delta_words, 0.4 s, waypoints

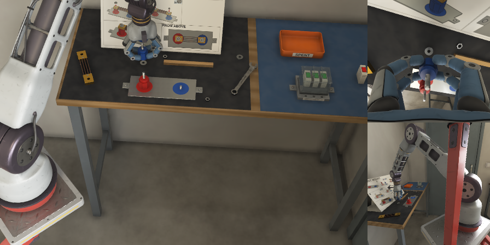R -101 1192 1224, 0 100 0, 98 0 22, 14, tips 19 -16 130, 18 14 130, -18 15 130, -18 -17 131. Base. Camera 2095, 2 78 62, 100 -3 0

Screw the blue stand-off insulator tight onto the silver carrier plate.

R right 56 up 6 near 46 ccw 47 close 14t500506497i500489494m500490495r500514493 B500500500
